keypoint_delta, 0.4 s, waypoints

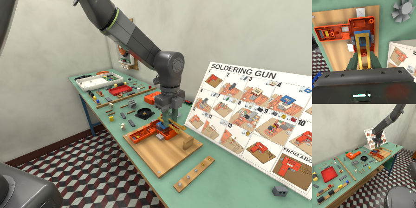R 39 324 463, 0 100 0, 79 0 61, 34. Base. Camera 402, -3 47 88, 100 5 0

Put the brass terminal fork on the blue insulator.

R500521500528499521474499479 B500500500
